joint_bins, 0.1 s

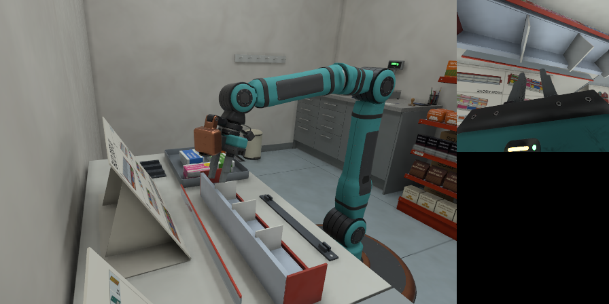R joints 18 -5 102 10 64 -29, 662 -157 136, 35 5 -94, -15 99 0, 29. Base. Camera 1144 365 455, -67 -67 -33, -72 70 3

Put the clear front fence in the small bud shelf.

128 131 125 132 132 112 68 128 128 128
